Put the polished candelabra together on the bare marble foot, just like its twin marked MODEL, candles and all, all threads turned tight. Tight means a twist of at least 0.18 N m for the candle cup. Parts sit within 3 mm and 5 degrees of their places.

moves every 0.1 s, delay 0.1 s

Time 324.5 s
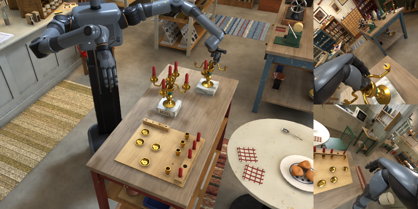C540 R445697542499600500530500405096t517487622i529606623m506607625r482607621e352674579 L601742656502600504454505412004t517464623i524444624m506444624r486457557e534657691

hold
hold
hold
hold
L500501500
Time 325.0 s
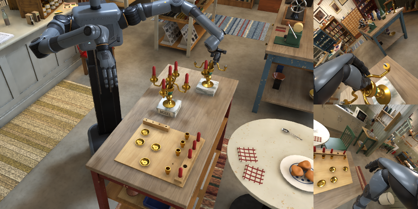C540 R445697542499600500530500405096t517487622i529606623m506607625r482607621e352674579 L601742656502600504454505412004t517464623i524444624m506444624r486457557e534657691

hold
hold
hold
hold
hold
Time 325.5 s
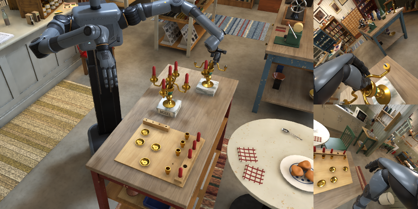C540 R445697542499600500530500405096t517487622i529606623m506607625r482607621e352674579 L601742656502600504454505412004t517464623i524444624m506444624r486457557e534657691

L499501500
hold
L500501500
Lt503483494
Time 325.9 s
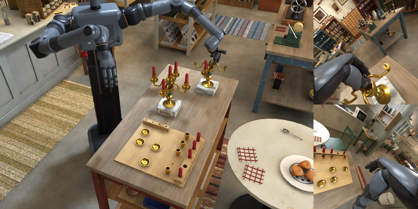C540 R445697542499600500530500405096t517487622i529606623m506607625r482607621e352674579 L601742656502600504453505412004t517464623i524444624m506444624r486457557e534657691

hold
hold
hold
hold
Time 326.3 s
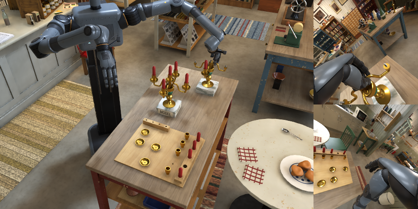C540 R445697542499600500530500405096t517487622i529606623m506607625r482607621e352674579 L601742656502600504454505412004t517464623i524444624m506444624r486457557e534657691

hold
L500500500499499500500
L500501501498499500500
L500502501498499500500
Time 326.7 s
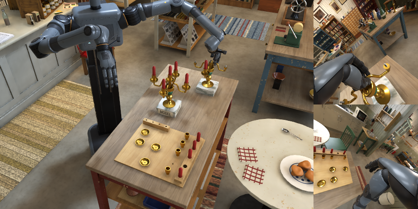C540 R445697542499600500530500405096t517487622i529606623m506607625r482607621e352674579 L601743656502600503454504411004t517464623i524444624m506444624r486457557e534657691

L499503501499499500500
L500503500500498500500
L500503500
L500504500500498500500
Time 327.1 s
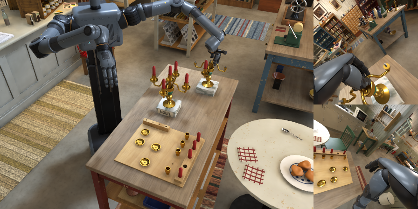C540 R445697543499600500530500405096t517487622i529606623m506607625r482607621e352674579 L601744656502600502456503410004t517464623i524444624m506444624r486457557e534658690

L500504500
L500503501500499500500
L500503501500499500500
hold
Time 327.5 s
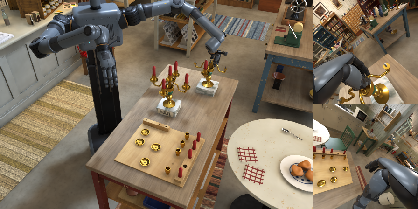C540 R445697542499600500530500405096t517487622i529606623m506607625r482607621e352674579 L601746657502600502458503409004t517464623i524444624m506444624r486457557e534658689

hold
hold
hold
hold
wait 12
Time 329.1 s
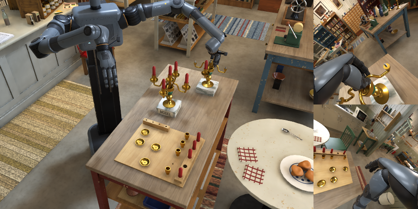C540 R445697542499600500530500405096t517487622i529606623m506607625r482607621e352674579 L601746657502600502458503409004t517464623i524444624m506444624r486457557e534659689

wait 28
Lt502483494m500506498
hold
hold
hold
hold
hold
hold
hold
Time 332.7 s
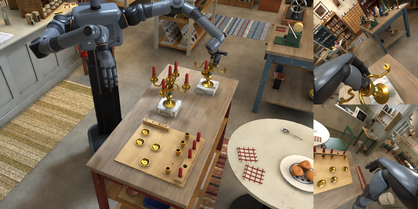C540 R445697542499600500530500405096t517487622i529606623m506607625r482607621e352674579 L601746656502600502458503409004t517464623i524444624m506444625r486457557e534659689

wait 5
Lt502485495i499510496
L500500499t501493498i500504499m500503499
Lt500501500i500499500m500499500
L499499500i500499500
L499499500t500502500i500498500m500498500
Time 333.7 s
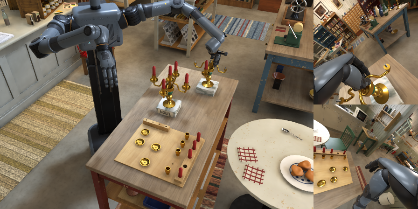C540 R445697543499600500530500405096t517487622i529606623m506607625r482607621e352674579 L601746656502600502458503409005t517465623i524443625m506443625r486457557e534659688

L500497500t500502500i500498500m500498500
L500492500t500504500i500496500m500496500
L500486499t500509500i501491500m500490500r500502504
L499479496500499500500t500514500i501486500m500486500r500501505
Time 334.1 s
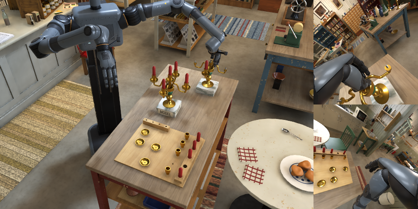C540 R445697542499600500530500405096t517487622i529606623m506607625r482607621e352674579 L601744656502600502458503409011t517468624i525440625m506440625r486457557e534658689

L498472490499497500500t500517500i502484500m500483500r500501505
L498470483498495500500t500518500i502482500m500482500r500501505
L498470477498495500500t500518500i502482500m500483500r500501505
L498474476498495500500t500512500r500501504
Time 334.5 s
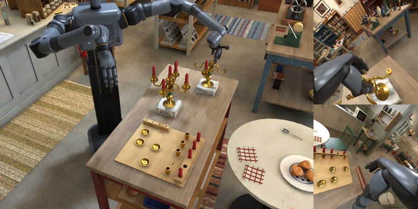C540 R445697543499600500530500405096t517487622i529606623m506607625r482607621e352674579 L601733652501600500462501408046t517485624i526423625m506422625r487459562e534656690

L498479478499495500500t500506500
L498483483499497500500
L498487487499498500500
L499493494
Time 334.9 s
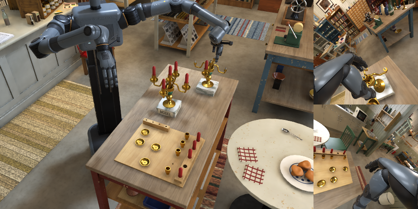C540 R445697542499600500530500405096t517487622i529606623m506607625r482607621e352674579 L599723642501600498468499405070t517496624i527410625m506411625r487460566e534655684

L500498498
hold
hold
B500500499
B502500493
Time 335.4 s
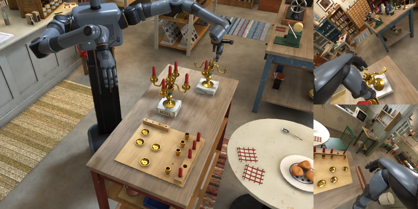C540 R445697542499600500530500405096t517487622i529606623m506607625r482607621e352674579 L599722641501600498469498405070t517496624i527410625m506411625r487460566e534655683

B507500481
R499500499 L499500498 B511500465
B515499451
R497502495 L498500494 B519499440
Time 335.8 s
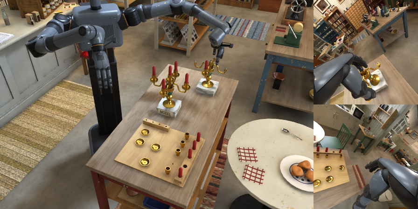C540 R436697538499600500524500403096t517487622i529606623m506607625r482607621e348674579 L597722626501600497463498407070t517496624i527410625m506411625r487460566e534655674

L497499495 B523499433
B524498427
R499500501 B525498422
B525498423
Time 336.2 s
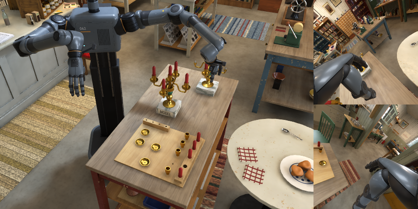C540 R407697524499600500504501400096t517487622i529606623m506607625r482607621e330674583 L582722577500600497445498417070t517496624i527410625m506411625r487460566e531655641

B525498427
B523498431
B520498438
R500499501 B517498449
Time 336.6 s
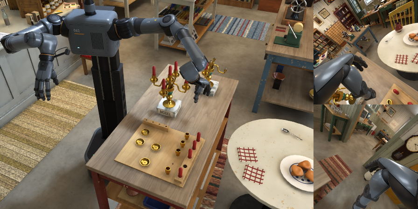C540 R373698517499600501482501402096t517487622i529606623m506607625r482607621e310674592 L556722532500600498428498430070t517496624i527410625m506411625r487460566e519655604

L501499503 B514499462
R502498503 L503499504 B509499477
R504498502 B504499490
L504500503
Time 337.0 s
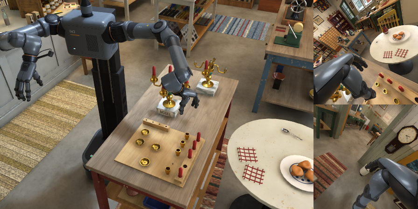C540 R356698516500600501472501404096t517487622i529606623m506607625r482607621e300674598 L539722512500600498421499438070t517496624i527410625m506411625r487460566e509655584

hold
R501500501
hold
hold
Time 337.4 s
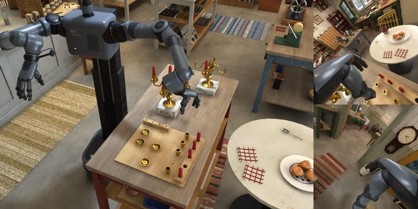C540 R358697517499600501472500404096t517487622i529606623m506607625r482607621e300674598 L541722513500600497422498438070t517496624i527410625m506411625r487460566e509655584

hold
hold
hold
L496506501 B500500500
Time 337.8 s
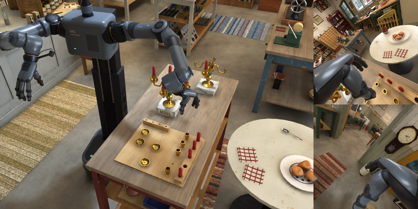C540 R357697517499600501472500404096t517487622i529606623m506607625r482607621e300674598 L540722513500600497422498438070t517496624i527410625m506411625r487460566e509655584

L490513501500502500500
L484521501500504500500
L479528502500507500500
L473537503500511500500
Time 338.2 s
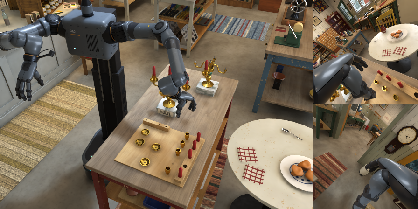C540 R357697517499600501472500404096t517487622i529606623m506607625r482607621e300674598 L535729513500600497419498441070t517496624i527410625m506411625r487460566e509656584

L469543504501514500500
L467545504501515499500
L466547504500516499500
L466548504500516500500
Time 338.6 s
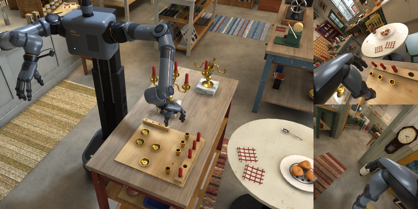C540 R357697517499600501472500404096t517487622i529606623m506607625r482607621e300674598 L522748515501600498408500460070t517496624i527410625m506411625r487460566e509658583

L467547504500515500500e490509484
L470545504500515500500
L473542503500514500500
L477539503500512500500
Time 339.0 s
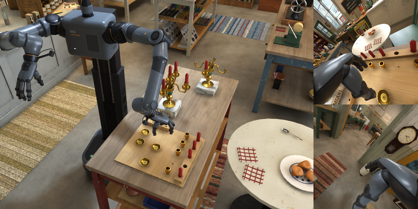C540 R357697517499600501472500404096t517487622i529606623m506607625r482607621e300674598 L508769517501600499402501482070t517496624i527410625m506411625r487460566e505663576

L482534502500509500500
L487528502500506500500
L491523501500504500500
L495516500
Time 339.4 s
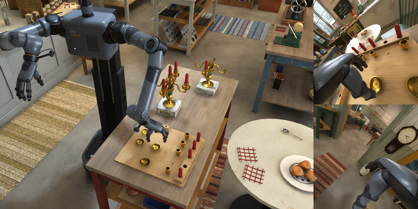C540 R357697517499600501472500404096t517487622i529606623m506607625r482607621e300674598 L500783517501600499400501495070t517496624i527410625m506411625r487460566e500670570

L497511501500501500500
L499505501
hold
L500500500
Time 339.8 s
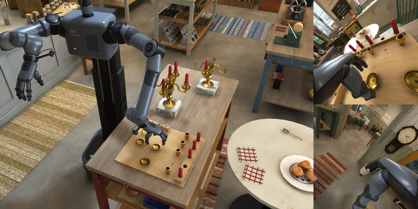C540 R357697517499600501472500404096t517487622i529606623m506607625r482607621e300674598 L499787518502600499400502496070t517496624i527410625m506411625r487460566e498673568

hold
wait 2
L501505500
L501510499
L501514499499500500500
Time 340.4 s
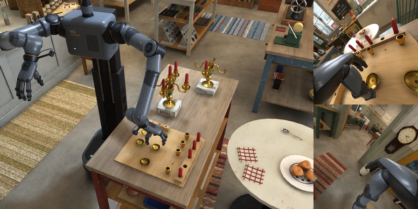C540 R357697517499600501472500404096t517487622i529606623m506607625r482607621e300674598 L500788517502600499400501496070t517496624i527410625m506411625r487460566e498674568

L500516500
L500513500
L500508500
hold
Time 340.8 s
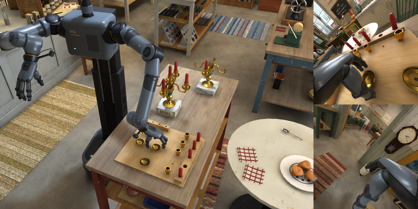C540 R357697516499600501472500404096t517487622i529606623m506607625r482607621e300674598 L500794517502600498400501496070t517496624i527410625m506411625r487460566e496678566

hold
L500500500
hold
Lt500498500i500502500m500503500
Lt500496500i500504500m500505500
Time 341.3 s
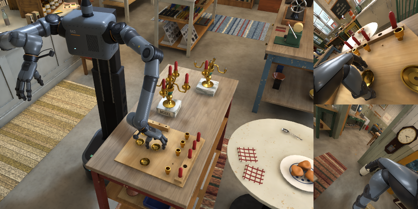C540 R357697517499600501472500404096t517487622i529606623m506607625r482607621e300674598 L500795517502600498400501496070t517496624i527410625m506411625r487460566e496679566

Lt500496500i500504500
Lt500496500i500505500m500505500
Lt500496500i500505500m500505500
Lt500496500i500505500m500505500
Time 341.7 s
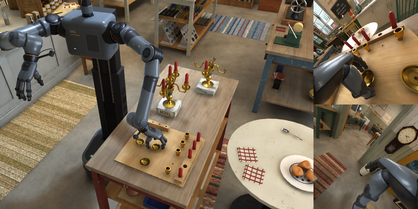C540 R357697517499600501472500404096t517487622i529606623m506607625r482607621e300674598 L500795517501600498400501496060t517492624i527415625m506416625r487460566e496679566

Lt500496500i500505500m500506500
Lt500496500i500505500m500506500
Lt500496500i500505500m500506500
Lt500496500i500505500m500506500
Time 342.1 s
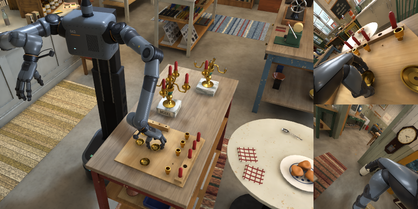C540 R357697517499600501472500404096t517487622i529606623m506607625r482607621e300674598 L500795517501600498400501496050t517489624i526421625m506423625r487460566e496679566

Lt500501500i500505500m500501500
Li499505500m500500499
Lt500498500i500501500m500502499
Lt500492500i500501500m500505499r500500499
Lt501487499i500503499m500507499r500500497
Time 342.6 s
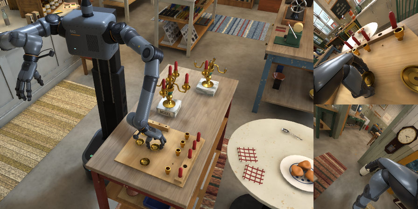C540 R357697517499600501472500404096t517487622i529606623m506607625r482607621e300674598 L500795517501600498400501496048t517490624i526426625m506425625r487460566e496679566

Lt501485499i500505499
L500499500m500507498r500500497
L500492500i500506499m500508498r500500497
L501484500
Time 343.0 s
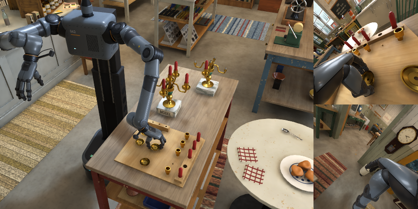C540 R357697517499600501472500404096t517487622i529606623m506607625r482607621e300674598 L500795517501600498400501496045t517487624i526426625m506426625r487460563e496678566

L504474497r500500497
L506465494501499500500
L510456490501498500500m500508498r500499497
L513451486500497500500
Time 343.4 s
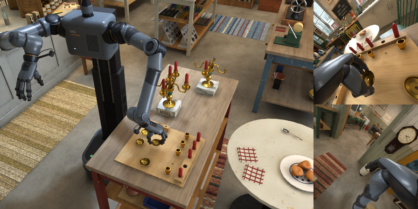C540 R357697517499600501472500404096t517487622i529606623m506607625r482607621e300674598 L502782515502600498400501495045t517487624i526426625m506426625r487460560e499672569

L516448483500497500500e509475514
L517447482500497500500r500499498
L517447481500497500500
L518448481500497500500
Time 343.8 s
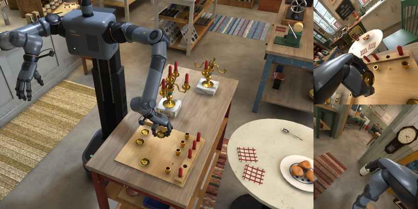C540 R357697517499600501472500404096t517487622i529606623m506607625r482607621e300674598 L509759508501600498400501491045t517487624i526426625m506426625r487458557e504662575

L519448481500497500500
L519450481500497499500
L517454482500497499500
L515458484500497500500
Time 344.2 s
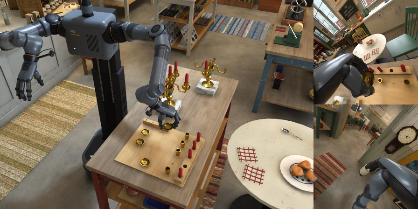C540 R357697517499600501472500404096t517487622i529606623m506607625r482607621e300674598 L517736499502600498401501486045t517487624i526426625m506426625r487458556e505657578

L513464487
L510469489500499500500
L508476491
L506482493
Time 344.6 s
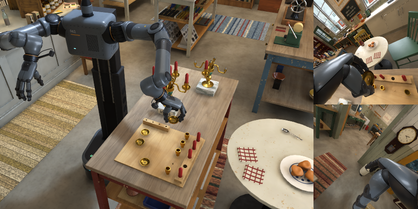C540 R357697517499600501472500404096t517487622i529606623m506607625r482607621e300674598 L522721494501600498401501484045t517487624i526426625m506426625r487458556e504654578

L504490496500500499500
hold
hold
hold
B499500503
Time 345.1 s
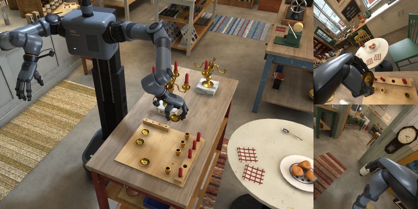C540 R357697517499600501472500404096t517487622i529606623m506607625r482607621e300674598 L523717492502600498401501484045t517487624i526426625m506426625r487458556e503654577

B496500512
B491500526
R503499502 L502499503 B486499541
L505499505 B482499553
